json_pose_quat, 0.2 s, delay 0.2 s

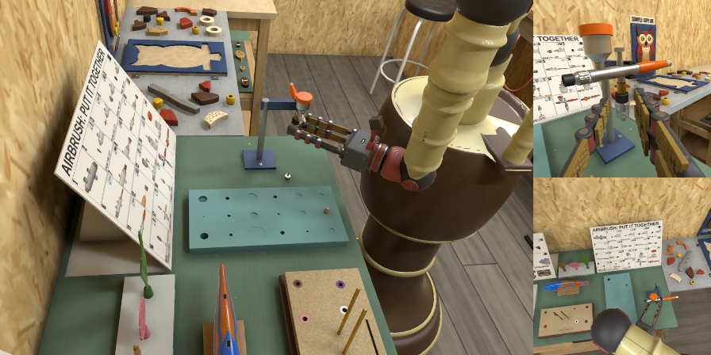R 427 60 123, 84 -55 -1, -55 -84 -1, 35. Base. Camera 635 855 713, -13 -72 -68, -99 9 10
{"arm": {"position": [0.427, 0.060, 0.123], "rotation": [0.197, 0.678, -0.208, 0.677], "gripper": 0.035}, "base": [0.000, 0.000, 0.000]}

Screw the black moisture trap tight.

{"arm": {"position": [0.428, 0.060, 0.121], "rotation": [0.233, 0.666, -0.242, 0.666]}}
